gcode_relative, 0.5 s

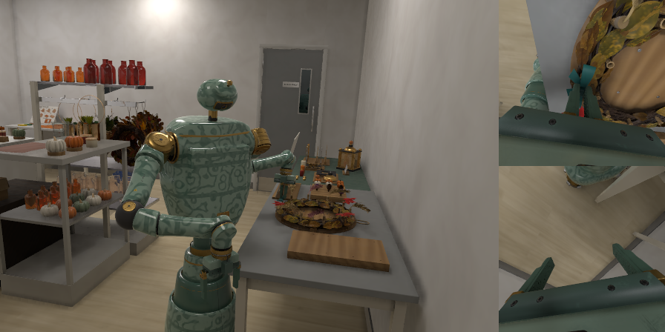R 434 -194 29, 0 0 -100, 0 100 0, 110. L -55 525 99, 11 -18 -98, 83 55 0, 9. Base. Camera 1323 -789 683, -77 60 -22, 61 79 4

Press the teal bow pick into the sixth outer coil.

T2 G91 G1 X-0.2 Y0.1 Z0.4 A-0.2 B0.1 C-0.1 S32.4
